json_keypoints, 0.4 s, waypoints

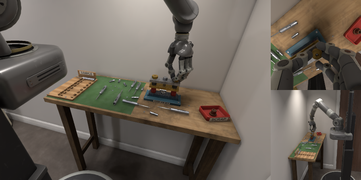R 474 -453 969, -3 -4 -100, -68 -73 5, 24, tips 0 -21 175, 30 9 175, 0 27 179, -30 10 175. Base. Camera -189 -354 1254, 85 14 -51, 18 -98 2
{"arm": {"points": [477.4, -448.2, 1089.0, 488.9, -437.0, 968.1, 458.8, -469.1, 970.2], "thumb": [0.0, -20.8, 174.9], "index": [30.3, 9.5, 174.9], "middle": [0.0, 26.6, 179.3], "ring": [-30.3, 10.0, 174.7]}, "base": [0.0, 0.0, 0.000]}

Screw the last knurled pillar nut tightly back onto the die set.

{"arm": {"points": [478.4, -453.6, 1087.2, 484.9, -452.9, 966.7, 459.1, -455.9, 968.1], "thumb": [0.0, -15.6, 173.4], "index": [30.3, 9.3, 175.0], "middle": [0.0, 20.9, 178.1], "ring": [-30.3, 9.5, 174.7]}, "base": [-0.2, 0.0, -0.001]}
